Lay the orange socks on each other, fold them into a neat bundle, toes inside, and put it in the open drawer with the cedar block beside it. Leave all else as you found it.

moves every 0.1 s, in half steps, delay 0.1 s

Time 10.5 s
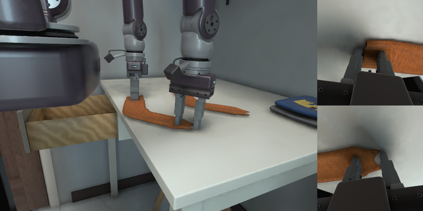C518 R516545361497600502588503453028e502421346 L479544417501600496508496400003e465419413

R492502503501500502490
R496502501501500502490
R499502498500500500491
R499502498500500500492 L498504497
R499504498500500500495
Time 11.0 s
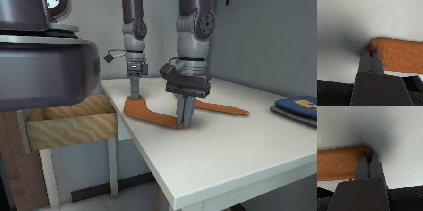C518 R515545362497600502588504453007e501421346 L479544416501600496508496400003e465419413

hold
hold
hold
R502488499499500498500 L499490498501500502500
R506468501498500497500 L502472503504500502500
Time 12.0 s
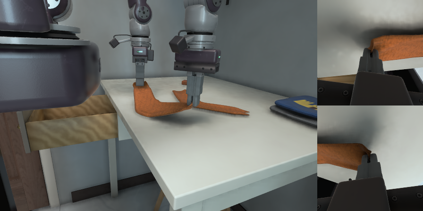C518 R523528366500600500589500454003e497411342 L486529421500600499509499400003e461406412

R584480549 L578480548501500502500
R586492552499498498500 L585494548
R581498551500496497500 L579498542502498499500
R559498540 L559498530
R535498526 L538498519
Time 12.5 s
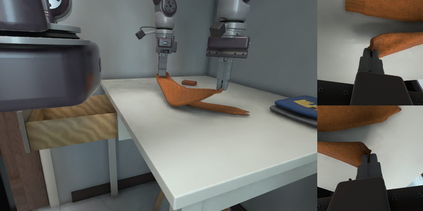C518 R545524379499600499590500456003e507419348 L506525433499600499509499400003e469412417

R516498510 L516496508
R504498502 L504498502502500499500
hold
hold
hold
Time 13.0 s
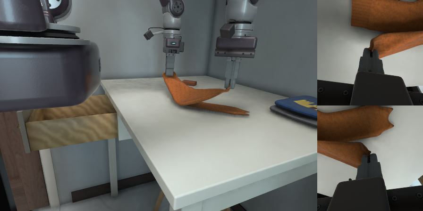C518 R548524382500600499590500456003e508421348 L510524435500600500509500400003e471413417

hold
R507510505 L507508502
R514522512 L517518509
R525536516 L528532516
R532544521502500499500 L536542520
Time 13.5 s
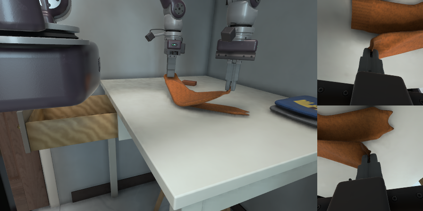C518 R550528384500600499590500456003e511426351 L513527436500600500509500400003e474417419

R534548521 L536546523
R534546521 L533546523
R529540518 L527540522
R524534514 L522532518
R516520508 L514518512
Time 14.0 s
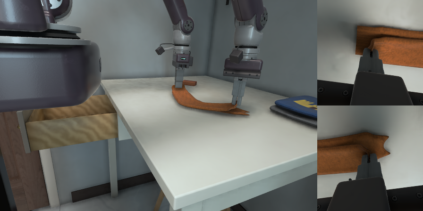C518 R559540389499600500590500456003e517440355 L522539443499600500509500400003e483429424

R508508504502500499540 L508508507502500499535
R503498500502500499540 L501500504
R500494497500500500540 L498494504499500498500
R501490494502500503511 L498490504494500499500
R501488494505500509500 L499488506492500499500
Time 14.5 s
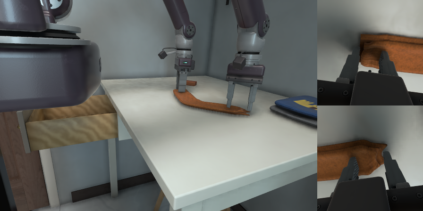C518 R561542390499600500590501456050e518441355 L523541445500600499509499400038e483430426

R502488496505498509500 L499488506492500499500
R502490496503498508500 L498488504492500499500
R499492496
hold
hold
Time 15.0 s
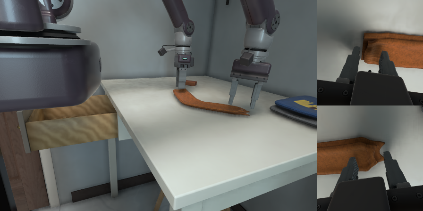C518 R561539389493600503590507457050e520441353 L523539446501600493509493401038e482430428

hold
R499502498 L500500500
R500512500 L501510502
R503522500 L503520500
R503526500 L503526500500502500500
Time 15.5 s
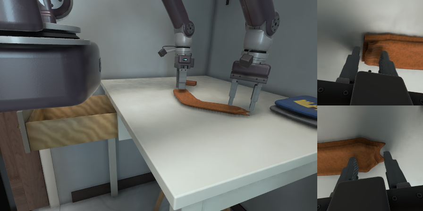C518 R562542389493600503590507457050e521443354 L523541446500600493509493401038e483432428

R500524500 L503522500
R499516498 L499514498
R497508500 L499506498
hold
R496506498 L499504498
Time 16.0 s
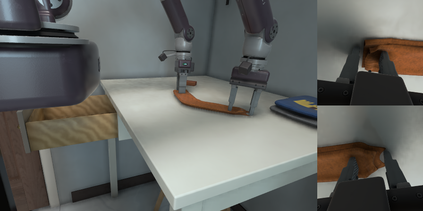C518 R562545390494600503590507457050e521446354 L524544446501600493508493401038e484434429

R490506503501502502500 L499504493500500500500
R481506508501502502460 L499504486500500500462
R473504508501500502460 L500504480
R475504507501500502460 L500502480
R487504503500500500493
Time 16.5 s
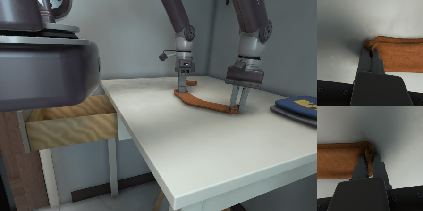C518 R558545391494600504590507456010e519444356 L524543443501600493508493401004e484433427

R493504501498500501495
R494504499500500500495
R496504498500500500495
hold
hold
hold
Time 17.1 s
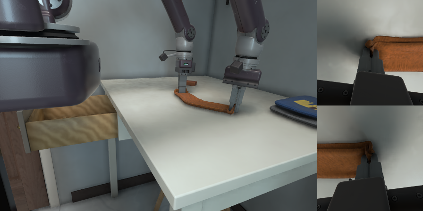C518 R558545392494600503590507456005e519444356 L524543443501600493508493401004e484433427

R496488501499502498490
R491476502496504495500
R484462505495508494500
R475452510494510492500
R465452517496510495500
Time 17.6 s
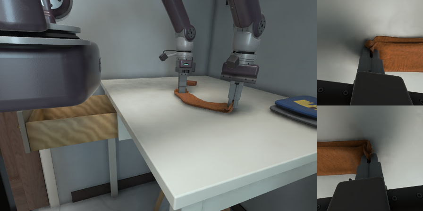C518 R555539393498600501588503452005e514437357 L525543443501600493508493401004e484433427

R458460520499510498500
R451472525500510500500
R448480528500510500500
R449490532501512502500
R451500535501512502500
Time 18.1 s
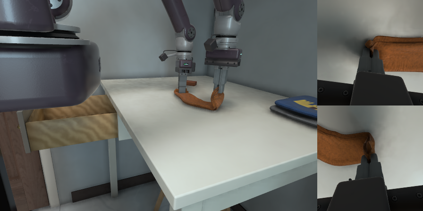C518 R543531400500600500583500444005e506430360 L524543443501600493508493401004e484433427

R459510532500510500500
R465518527500510500500
R473524524501510502500
R479528519501508502500
R484530512500508500500
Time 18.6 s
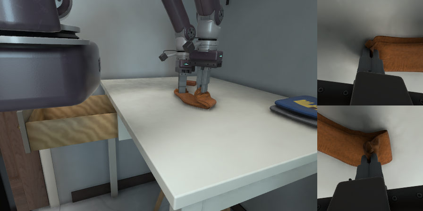C518 R534535407499600500577500436005e502433365 L524543443501600493508493401004e484433427

R488532507500508500500
R492522506502506499500
R494512505502504499525
R494500502
R496494501
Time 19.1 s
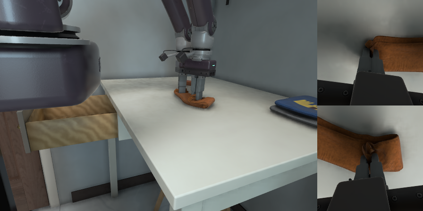C518 R531541410500600500574500433030e502437368 L524543443501600493508493401004e484433427

R495478504
R495464504
R505454493
R518450478
R542450457
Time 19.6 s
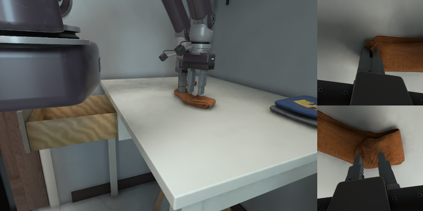C518 R532533410500600500574500433030e501431365 L524543443501600492508492401004e484433427

R561450442
R558460444
R542472457
R522484476
hold
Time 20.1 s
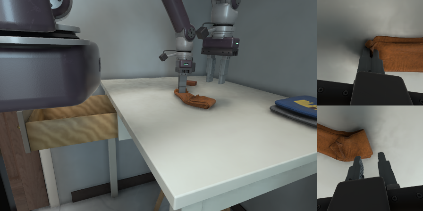C518 R544523398499600501574501433030e506425356 L525543443501600493508493401004e484433427

hold
hold
R497498487500504500500 L497492492503496500500
R493496472500506500500 L497478490506494501500
R485492448500510500500 L499460483508492501500
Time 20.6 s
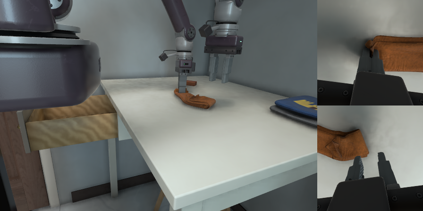C518 R544523396499600500573500431030e505424355 L524542443501600494510494401004e484431426

R480488429500514500500 L499448476511488501500
R478486416500516500500 L499446466508486501500
R478486413500518500500 L501454456504488502500
R478488410498518501500 L503462452501488502500
R478488410498518501500 L502468448500488500500
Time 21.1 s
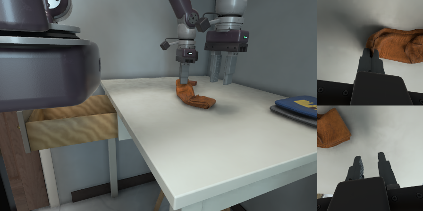C518 R540520376500600501562501422030e501413342 L525530434500600501520501402004e480421417

R477488412498518501500 L502474445497488500500
R477488412497518500500 L502480440498488501500
R477486412497518500500 L509488440500488500500
R478486410498518501500 L516496442500488500500
R479488415500518500500 L521504448499486498500
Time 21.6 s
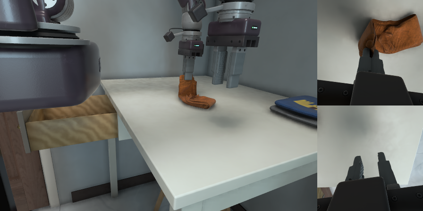C518 R534517353500600500549500413030e495405329 L527525419500600500531500405004e480418408

R480490422497516500500 L523510454499486498500
R484492441497512500500 L522518463500488500500
R489494463498508501500 L518522471500490500500
R494496482 L513526477499490498500
L510528480499488498500
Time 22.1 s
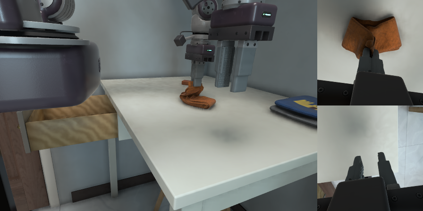C518 R530515337500600500538501408030e491402322 L532530408500600500542500409004e485423403

L508532484499488498500
L506534488500490500500
L504524492500492500500
L501514494499494498526
L501504494
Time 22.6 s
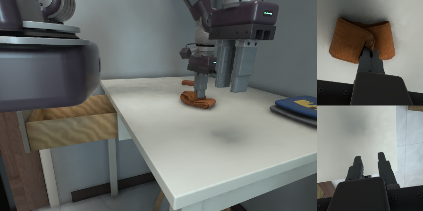C518 R530515337500600500538500408030e491402322 L535538405500600500550500413009e489429401

L501496494
L501482494
L502470493502498499500
L502462493500490500500
L502460493500476500500
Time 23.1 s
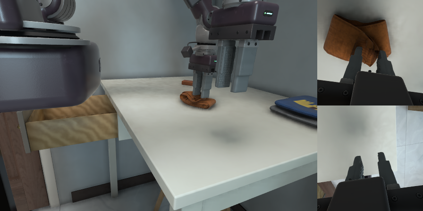C518 R530515337499600500538500408030e491402322 L535534403501600500552500414030e487426400

L499472498500448500500
L497484502500422500540
L494492505500406500540
L494492505501402502540
L494492505500402500524
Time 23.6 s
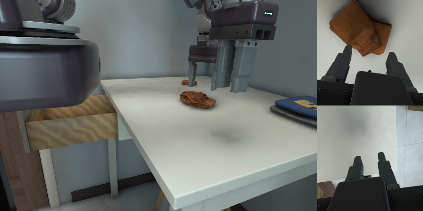C518 R530515337499600500538500408030e491402322 L535529403500600500592500461084e485423400

L494492505500400500500
L494494505500400500500
L495494507500404500500
L494494505500422500500
L495496504500446500500
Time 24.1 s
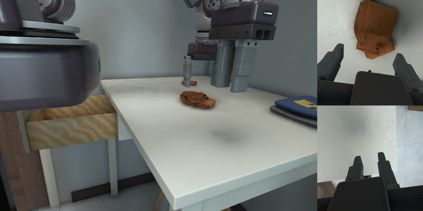C518 R530515337499600500538500408030e491402322 L534527405500600500588500548094e484422401

L498498501502470499500
hold
hold
hold
L495506504500502500500
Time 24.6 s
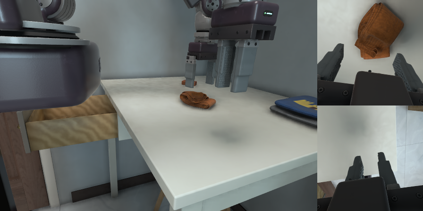C518 R530515337499600500538500408030e491402322 L534527405500600500577500563094e484422401

L496520511
L495536519500504500500
L494552522
L495556519500502500500
L495550509500502500500
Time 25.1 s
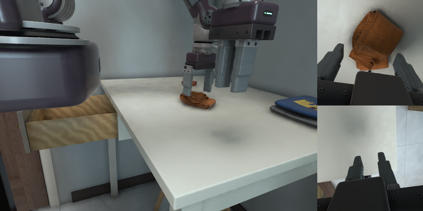C518 R530515337500600500538500408030e491402322 L533538409500600500579500562094e488428404

L497540502
L497528500
L497518500
L497510500
hold
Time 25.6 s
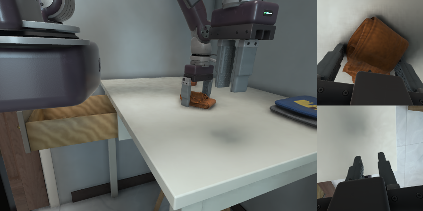C518 R530515337500600500538500408030e491402322 L533544410501600500579500561094e490433404

L497504500
L497504500498500501460
L497502500498500501460
L497502500500500503460
L496502498500500503490
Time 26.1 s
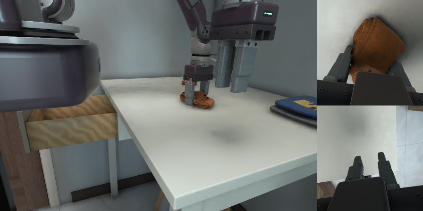C518 R530515337499600500538500408030e492402322 L533544410500600500579500561053e490433404

L496500498498500501490
L495500497498500501490
R499498498 L496502498500500500490
L496502498500500500490
L496502498498502501490
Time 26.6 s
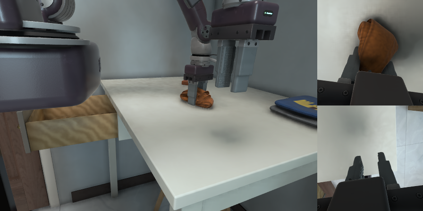C518 R530515337500600500538500408030e491402322 L533544410501600500579500562033e490433404

L497502500498502501490
L497502500500500500490
L497502500501500502490
L496502498501500502493
hold
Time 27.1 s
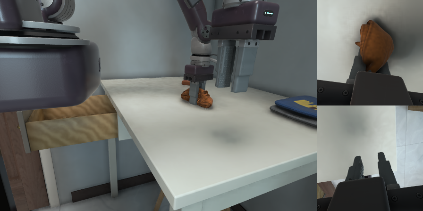C518 R530515337500600500538500408030e492402322 L533544410500600501579500561017e490433404

L496502498498500501500
hold
hold
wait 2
L497492500500500500500
L494482502
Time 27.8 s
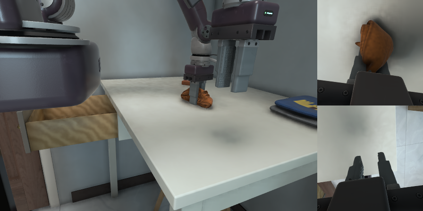C518 R530515337499600500538500408030e492402322 L533544410500600500579500561017e490432404

L490464503
L482452506
L465448517
L445452528500502500500
L421464539498504501500
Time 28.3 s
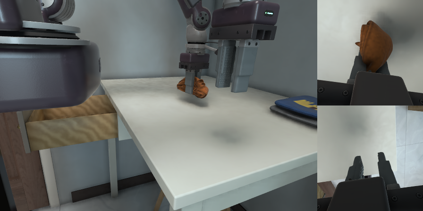C518 R530515337499600500538500408030e491402322 L526533413501600500580499560017e482422406

L402476546500506503500
L391484552501506502500
L385486554501506502500
L385488554500506503500
L385490554500506503500
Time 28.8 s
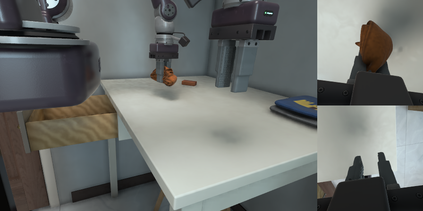C518 R530515337499600500538500408030e492402322 L498528427501600499583500556017e466410414

L383490556501506502500
L382488554501506502500
L384488553501506502500
L384490553501508502500
L382494554502508503500
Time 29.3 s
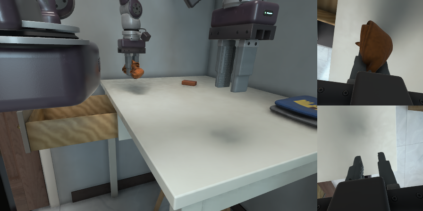C518 R530515337499600500538500408030e492402322 L467526441502600499586499551017e448404422

L384496553501506504500
L383498551500506503500
L380500548501506502500
L382506537502506503500
L383512523502506503500
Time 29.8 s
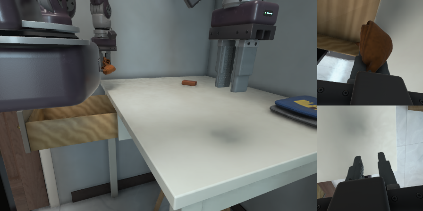C518 R530515337499600500538500408030e492402322 L436526454501600499589499546017e430404430

L383522503502506503500
L383532487500506503500
L388540473500506503500
L395548470500506503500
Re500498500 L414562471500506503500e427554524
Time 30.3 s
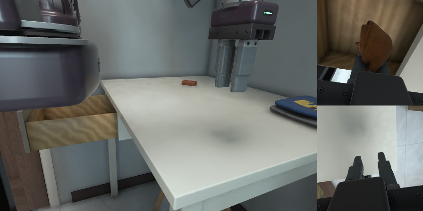C518 R530515337499600500538500408030e492402322 L407535451501600500591499541016e411410437

Re500496500 L436576476e439570522
L462582487501502502500e448576538
Re501496502 L482578494e460574544
L493558501
L499540498
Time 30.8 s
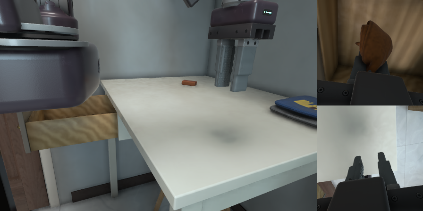C518 R530515337500600500538500408030e492401322 L397555448500600499592500540016e398428446

L500518497
hold
hold
hold
L500500500
hold
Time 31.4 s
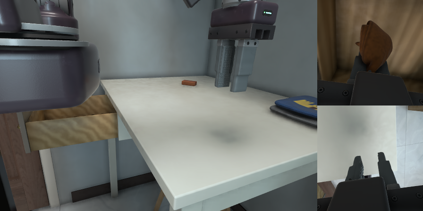C518 R530515337500600500538500408030e492401322 L397558448500600500592500540016e397431447

hold
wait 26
L500514497
L502534499500502500500
L500560500
L500578500
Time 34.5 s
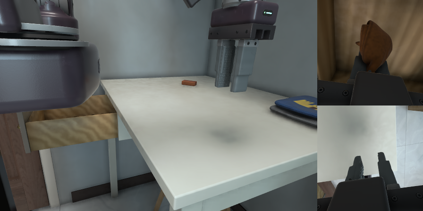C518 R530515337500600500538500408030e492401322 L397563448500600499592500539016e396439451

L502582499
L502576499503502500500
L502560499
L502544499
L502528499
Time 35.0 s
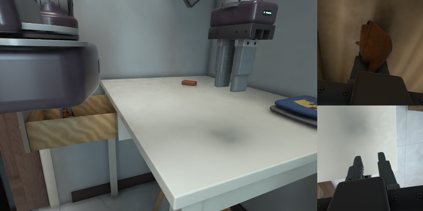C518 R530515337500600500538500408030e492401322 L397583448500600500592500539016e393458456

L502516499500500500540
L500506497500500500540
L499500498501500502540
L499498498501500502528
L500498500500500500500
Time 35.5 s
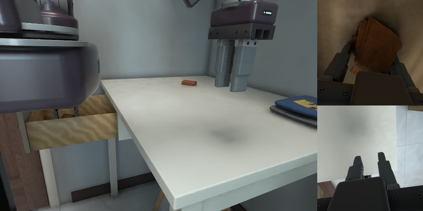C518 R530515337500600500538500408030e492401322 L397587448500600500592500539084e393460456

hold
hold
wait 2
L500492497
L500482497
L502464499
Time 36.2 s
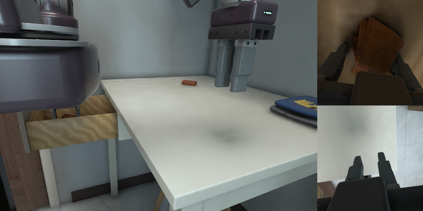C518 R530515337500600500538500408030e492401322 L397586448500600500592500539085e393459456

L502444499
L500420500
L499400498
L499382498
L502372499
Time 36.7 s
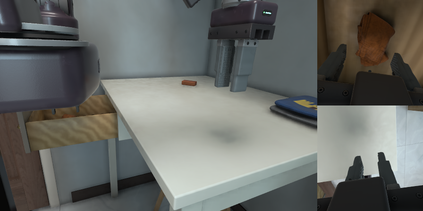C518 R530515337500600500538500408030e492401322 L397566448500600500592500539085e397436449

Re498500501 L514376502500502500500e537380450
Re500502500 L532388508499506498500e544394468
L558410518499514498500
L581434526499520498500
L606452531500524500500
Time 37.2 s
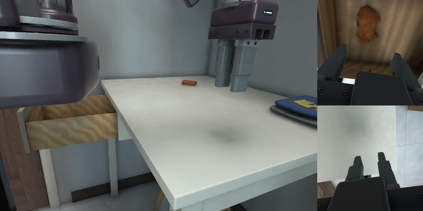C518 R530515337500600500538500408030e492401322 L406537451500600501595500532085e412410440

L622464536500528500500
L631474535502530499500
L635480529505528496509
L638486527508528497500
L638490524508530497500
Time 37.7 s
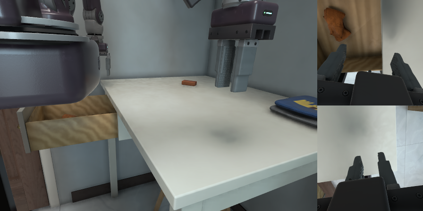C518 R530515337500600500538500408030e492401322 L439530459499600503600500508094e436406436

L640492523509530495500
L640492520509528495500
L640492520509528495500
L638492521509530495500
L638492521509530495500
